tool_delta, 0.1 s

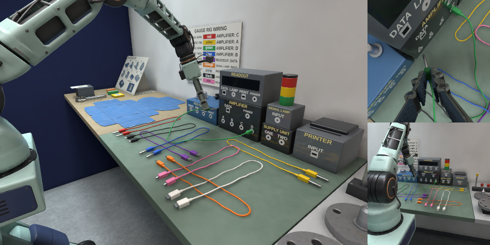R 80 239 860, 34 94 -2, -5 0 -100, 12. Base. Camera 355, -1 35 94, 100 3 0

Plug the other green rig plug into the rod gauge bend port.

R460472496513499466488 B500500500
